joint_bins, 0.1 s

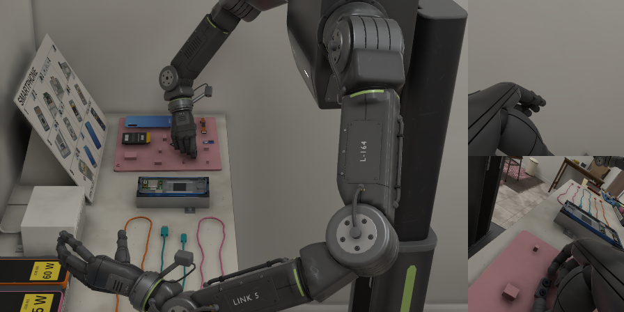R joints 35 65 -92 58 145 -60 -124, 280 -437 6, -21 4 -98, 10 100 2, 21, tips 13 16 90, 13 63 92, 5 36 62, -9 35 54, -19 34 48. L joints 6 49 -31 78 19 47 114, 511 270 249, 30 -94 17, -91 -34 -23, 81, tips 13 10 103, 18 -89 104, 3 -89 105, -11 -90 102, -24 -88 86. Torso joints 879. Base. Camera 450 1328 971, -13 -87 -48, -99 14 3

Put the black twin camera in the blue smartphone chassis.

129 130 128 132 127 128 130 68 128 128 128 128 128 128 128 128 128 128 127 128 128 128 128 128 128 128 128 128 128 128 255 128 128 128 128 128 128 128 128 128 128 128 128 128 128 128 128 128 128 128
